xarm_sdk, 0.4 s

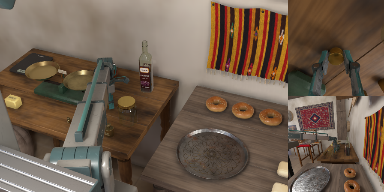R 745 338 25, 0 0 -100, -71 -71 0, 31. Camera -529 -526 1202, 71 37 -60, 43 -90 -5
arm.set_servo_cartesian([745.0, 337.6, 25.2, 179.8, 0.0, -45.0])
arm.set_gripper_position(277)

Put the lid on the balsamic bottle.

arm.set_servo_cartesian([759.3, 330.3, 112.9, 179.9, -0.1, -44.0])
arm.set_gripper_position(0)
